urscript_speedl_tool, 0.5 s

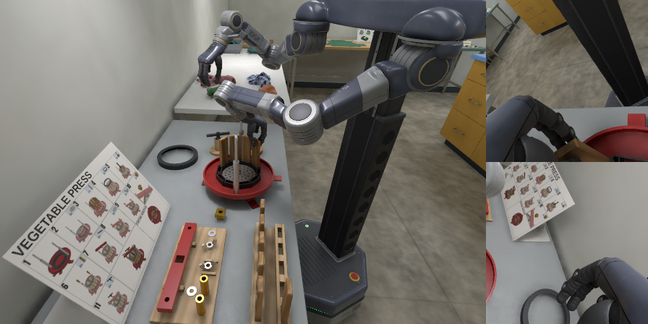R -118 305 1034, 0 100 0, -75 0 -66, 27, tips 15 26 125, 24 68 126, 6 68 125, -10 41 66, -21 39 60. L 58 491 876, 2 100 -1, -84 1 -53, 7, tips 16 -36 124, 24 -57 126, 6 -58 125, -10 -43 56, -22 -41 51. Base. Camera 666, 1 55 83, 100 -1 0

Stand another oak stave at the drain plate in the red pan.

speedl(in_tool([0.000, 0.000, 0.000, 0.00, 0.00, 0.00]), a=5) # right
rq_move(182) # right
set_thumb([0.000, 0.000, 0.000]) # right
set_index([0.000, 0.000, 0.000]) # right
set_middle([0.000, 0.000, 0.000]) # right
set_ring([0.000, 0.000, 0.000]) # right
set_little([0.000, 0.000, 0.000]) # right
speedl(in_tool([0.000, 0.000, -0.005, 0.00, 0.00, 0.00]), a=5) # left
rq_move(220) # left
set_thumb([-0.007, 0.047, 0.015]) # left
set_index([0.003, -0.028, 0.008]) # left
set_middle([0.000, -0.024, 0.008]) # left
set_ring([0.000, 0.000, 0.000]) # left
set_little([0.000, 0.000, 0.000]) # left
set_base([0.000, 0.000, 0.000])
